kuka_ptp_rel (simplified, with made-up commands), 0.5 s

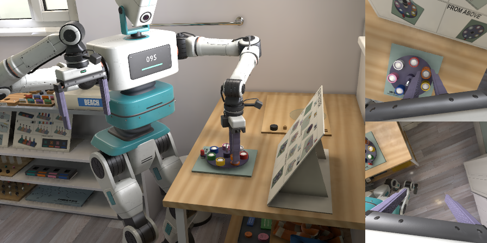R joints 170 83 -131 128 -59 115 -132, 262 -359 304, 0 0 -100, 0 -100 0, 128. L joints 92 23 -103 90 -88 77 -60, 474 82 59, -1 0 -100, 80 -60 0, 32. Torso joints 335. Base. Camera 1287 -889 748, -68 61 -40, 69 72 -7

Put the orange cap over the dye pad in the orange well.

L: PTP_REL {A1 -1.04, A2 -0.19, A3 -0.53, A4 -0.35, A5 -0.90, A6 -0.93, A7 0.04}
L: GRIP(22.8)
